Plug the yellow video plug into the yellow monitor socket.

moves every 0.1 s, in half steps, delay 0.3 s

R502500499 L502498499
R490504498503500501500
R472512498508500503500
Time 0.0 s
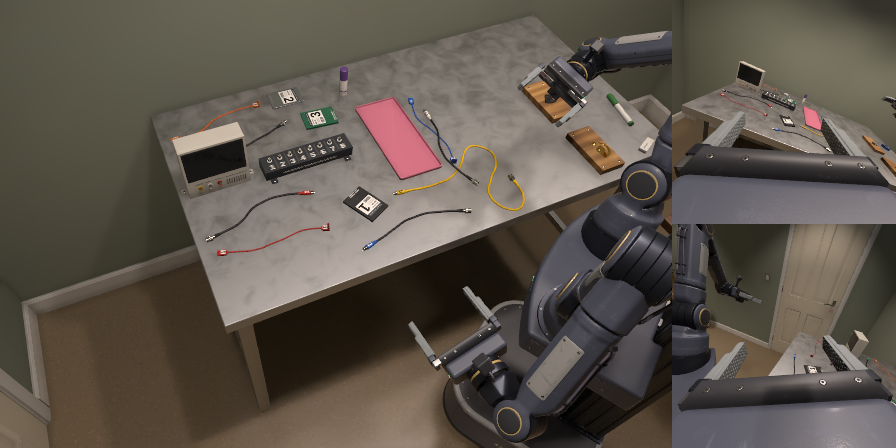C554 R624713491428507431432470567110e711664486 L556730371454507589584470546110e617665354

R461520496516500506500
R459522497524500509500
R462520498530500512500
R464520499533498513500
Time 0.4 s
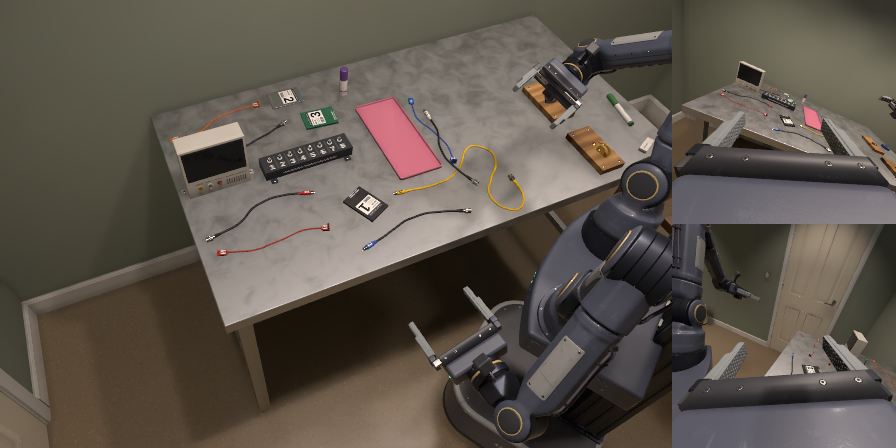C554 R620715491428509431432466565110e710664488 L556730371454507588584470546110e617665354

R466520498535498512500
R466520498537498513497
R468520498537496513500
R468520498536494512492
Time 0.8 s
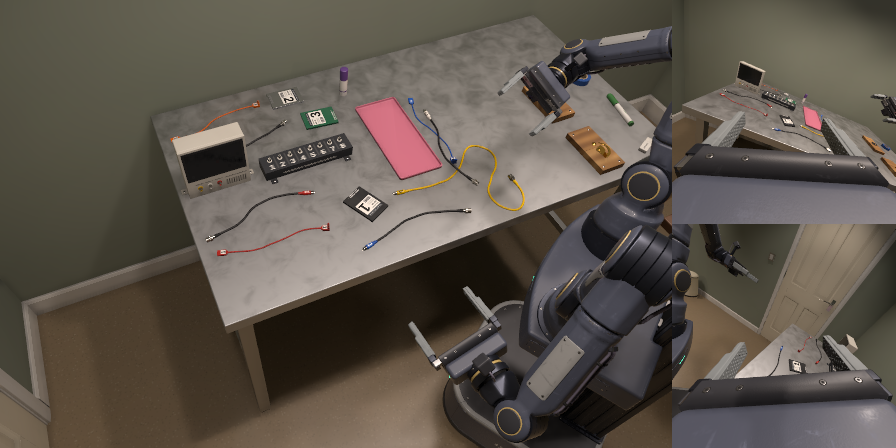C554 R612720491428518433435447555110e706665491 L556730371454507588584470546110e617665354

R469518499536494510500
R469518499535494512487
R469520499535494512500
R469522499536492510495
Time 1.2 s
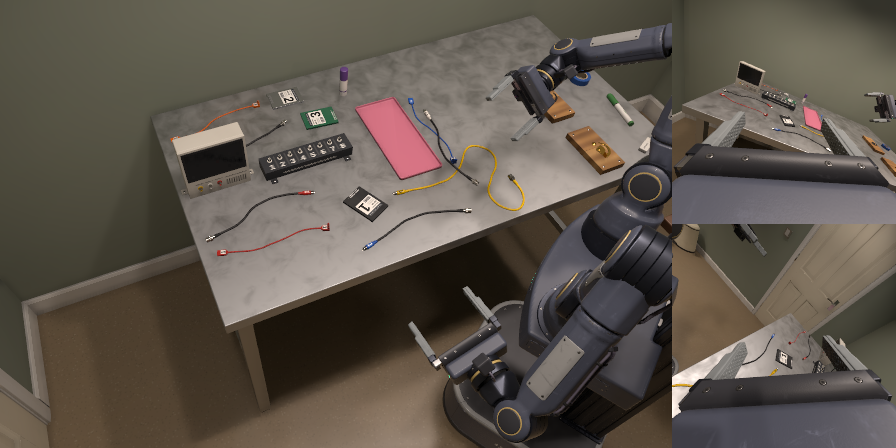C554 R604725490428529437439429536102e704665493 L556730371454507588584470546110e617665354

R471520498536490510500
R468522498536490510495
R469522499536488510500
R471522498535488508495
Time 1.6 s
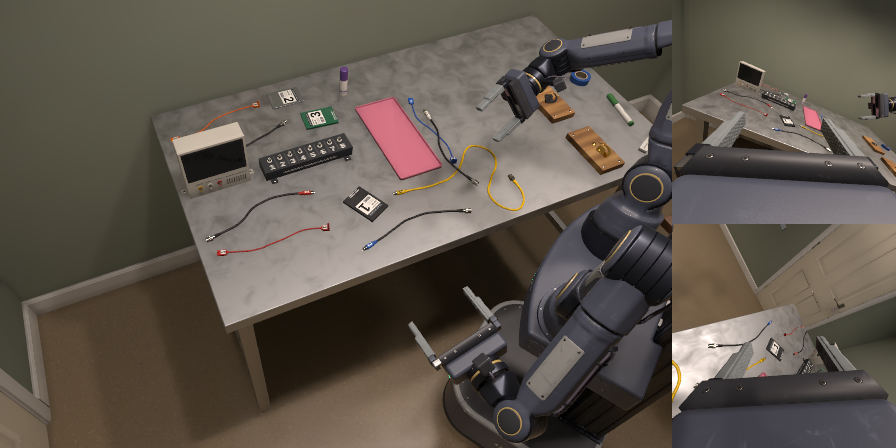C554 R597729490429540442444418512091e700666495 L556730371454507588584470546110e617665354

R471522500535488508500
R471522498535486508495
R471522500535486508500
R471524500534484506494
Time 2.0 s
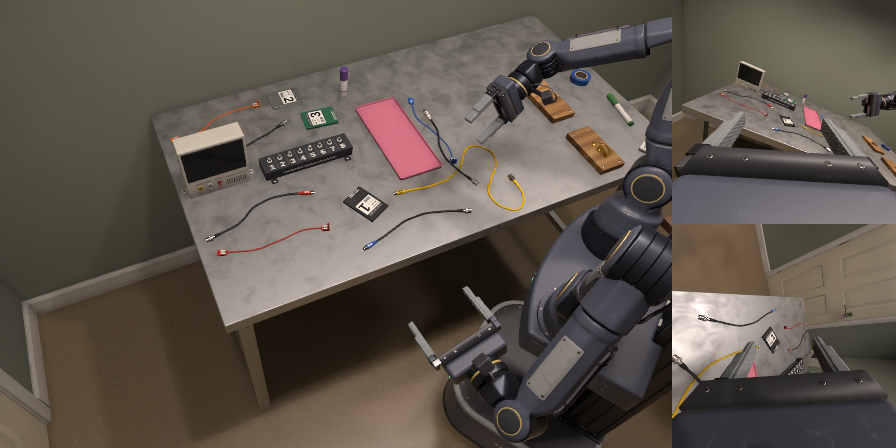C554 R590734490431550447450415485081e695667498 L556730371454507588584470546110e617665354

R473524499534484506500
R471524498534482506495
R473524499533482504500
R474526501533482504495
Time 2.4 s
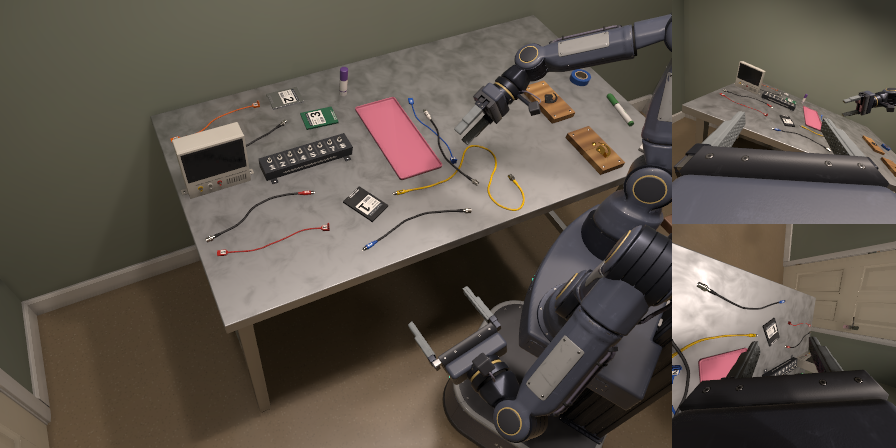C554 R583739490435559453457420458070e690668499 L556730371454507588584470546110e617665354

R475526499533480504500
R475526499532480502495
R476526500532480502500
R478528500530478503495
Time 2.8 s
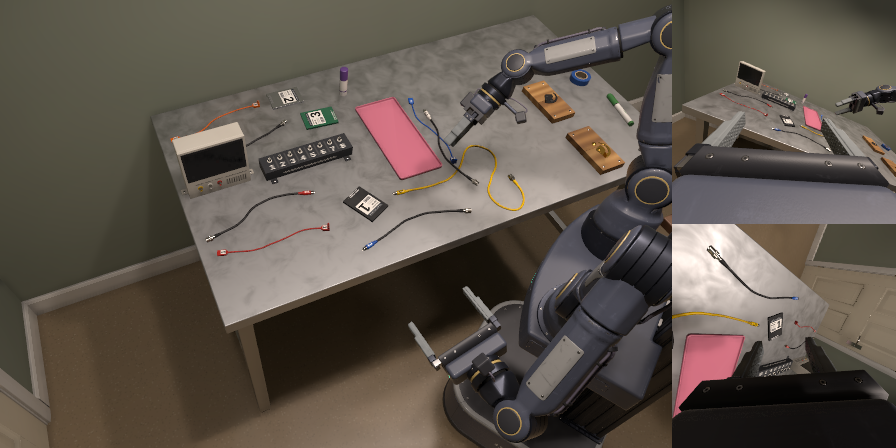C554 R577745490439568460467432434060e683669500 L556730371454507588584470546110e617665354

R478528500529478502500
R478528500531478501494
R478528500531476501500
R479530499529476500495
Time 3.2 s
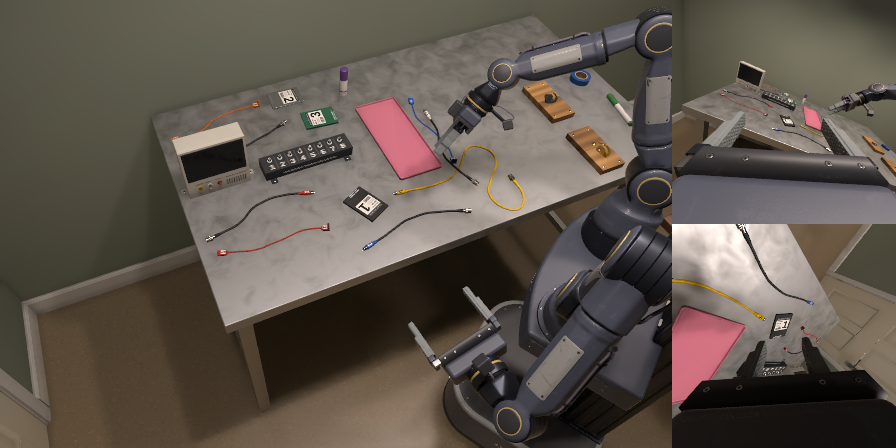C554 R571751490443576467481449416050e675671500 L556730371454507588584470546110e617665354

R480530500528476498500
R482532500528476498497
R485532501528474498500
R485532501527474496500
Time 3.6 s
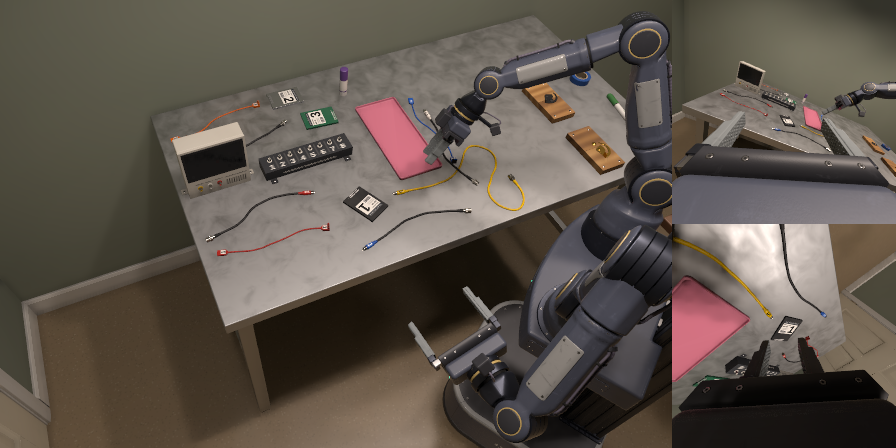C554 R566758490449582475496469405039e666673498 L556730371454507588584470546110e617665354

R485534501524476495500
R485536501522478496500
R487540500519482498500
R486546498513488498500
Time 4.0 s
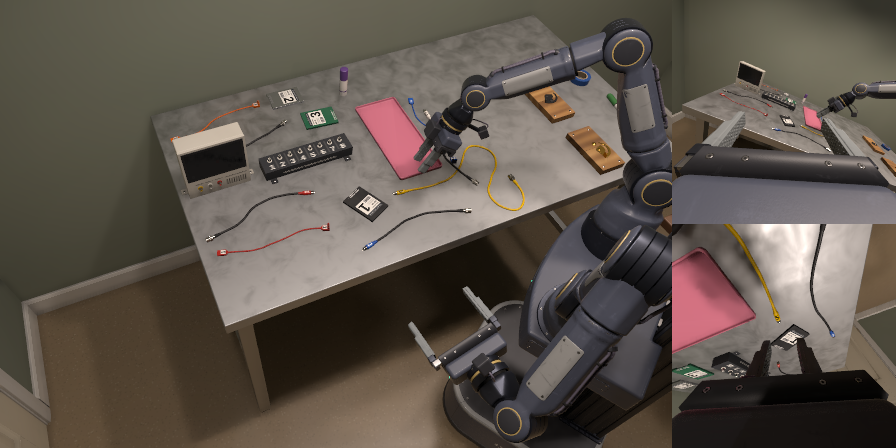C554 R562765490455588483515489402036e658675495 L556730371454507588584470546110e617665354

R488546499506492499500
R493536499
R497522499
hold
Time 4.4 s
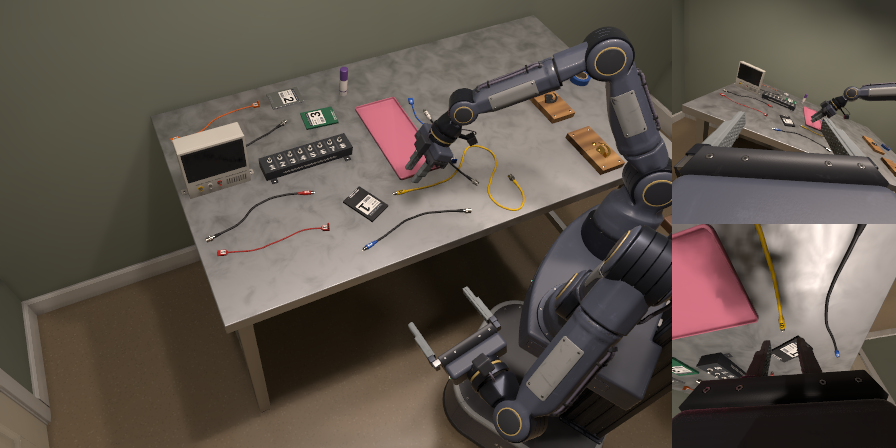C554 R558775490459591488527499404036e650679493 L556730371454507588584470546110e617665354

hold
R503498501
hold
R503498501
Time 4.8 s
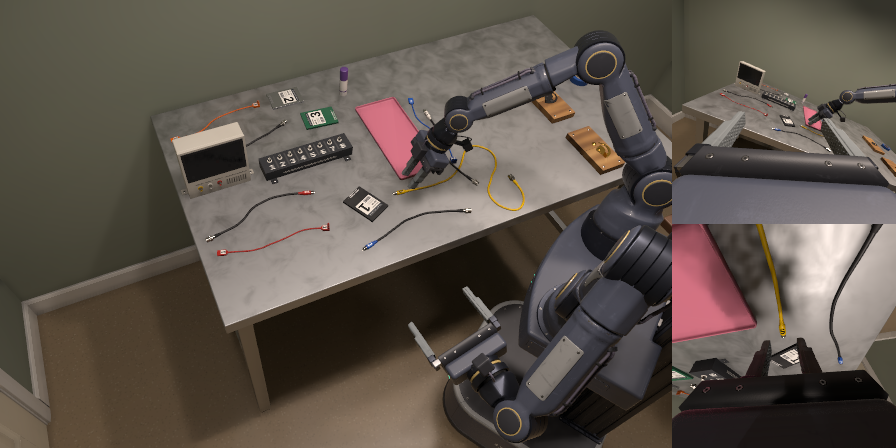C554 R557779489459591488527500404036e646682494 L556730371454507588584470546110e617665354

R504496500
hold
R503498501
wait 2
R496516500500500500497
R490536498500500500493
R488546499
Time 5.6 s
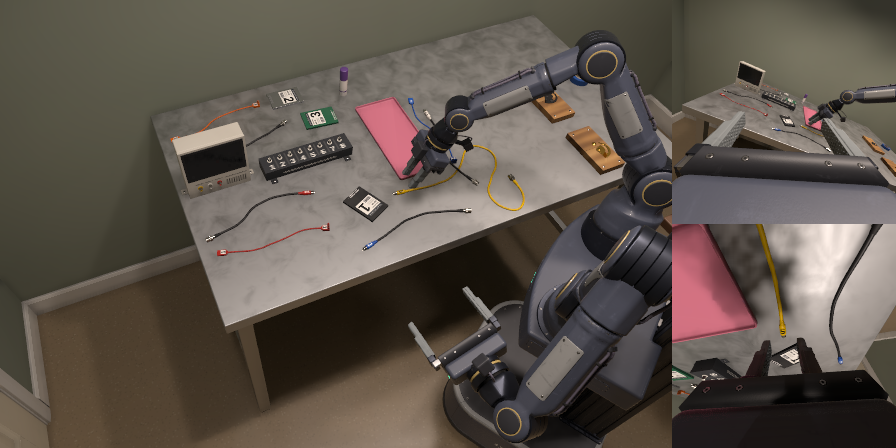C554 R558779490459591488527500404036e647682494 L555730371454507589584470546110e617665354

R488542499500502500490
R493532499
R497522499
R500510500
